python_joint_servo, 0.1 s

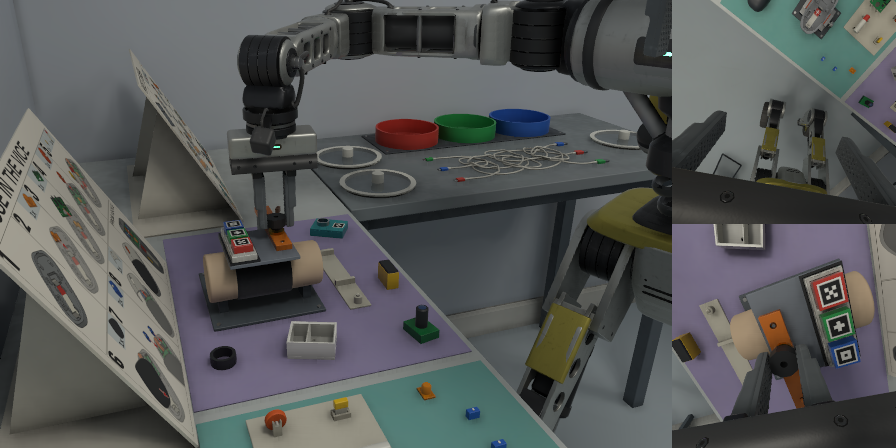R joints 87 68 -89 99 -91 89 150, 436 -362 122, 0 0 -100, 87 -49 0, 25. L joints 142 32 -109 94 -47 98 -122, 382 130 391, 0 0 -100, 0 -100 0, 110. Torso joints 341. Base. Camera 888 267 454, -61 -68 -41, -74 67 -1
right.servo_j([1.522, 1.193, -1.547, 1.725, -1.590, 1.552, 2.620])
right.gripper.move(0.025)
left.servo_j([2.470, 0.552, -1.901, 1.635, -0.817, 1.714, -2.132])
left.gripper.move(0.110)
torso.move(0.341)
base.move(0.000, 0.000, 0.000)

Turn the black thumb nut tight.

right.servo_j([1.523, 1.193, -1.546, 1.725, -1.590, 1.554, 2.620])
right.gripper.move(0.040)
